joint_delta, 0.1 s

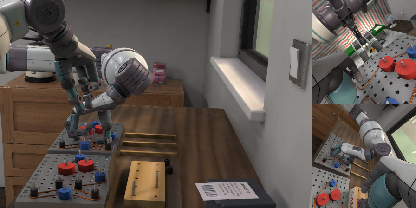R joints -25 99 86 117 116 -70 -34, 611 -341 213, 21 -4 -98, 36 93 4, 7, tips 21 39 153, 23 77 155, 9 55 93. L joints 124 13 -85 89 130 -104 -103, 577 -112 31, -11 -4 -99, 99 -9 -11, 28, tips 24 -23 133, 25 -88 136, 9 -55 92. Torso joints 269. Camera 770 -1279 463, 1 97 -25, 100 0 4

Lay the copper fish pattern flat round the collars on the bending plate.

R497506495489499505492501t500500500i500500500m500500500 L504499507498507493505502t500502500i500500500m500500501
